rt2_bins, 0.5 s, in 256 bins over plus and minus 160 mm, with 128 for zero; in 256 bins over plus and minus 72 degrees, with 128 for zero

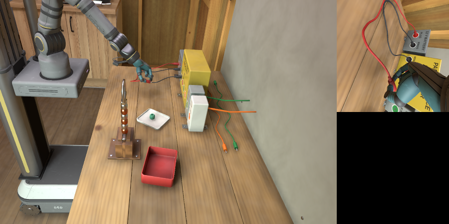R 499 -111 72, 31 -62 -72, 75 63 -22, 4, tips 15 27 90, 15 48 92, 5 38 52. Base. Camera 487 -1123 644, 9 81 -58, 100 -6 8

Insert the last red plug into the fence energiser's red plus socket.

0 180 150 119 148 131 176 255 128 132 126 129 124 126 128 128 128 128 128 128
